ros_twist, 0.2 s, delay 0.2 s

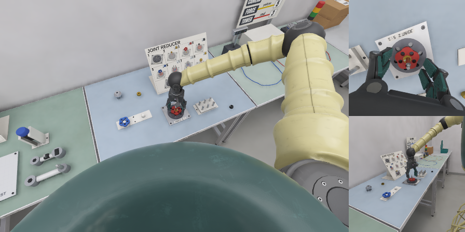R 633 -135 64, 0 0 -100, 39 92 0, 77. Base. Head -12 60. Camera 116 -14 857, 50 -10 -86, -21 -98 0

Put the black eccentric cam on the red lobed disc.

twist: {linear: {x: -0.013, y: -0.124, z: 0.054}, angular: {x: 0.01, y: 0.00, z: 0.17}}
gripper: {position: 0.077}
cmd_vel: {linear: {x: 0.000, y: 0.000}, angular: {z: 0.00}}
head: {pan: 0.00, tilt: 0.00}
